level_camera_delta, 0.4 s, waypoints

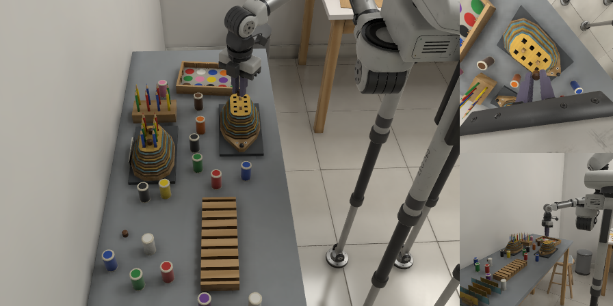R 27 869 1087, 0 100 1, 83 0 -56, 14. Base. Camera 1032, 0 72 69, 100 0 0

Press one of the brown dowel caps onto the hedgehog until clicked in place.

R499519495500500500497 B500500500
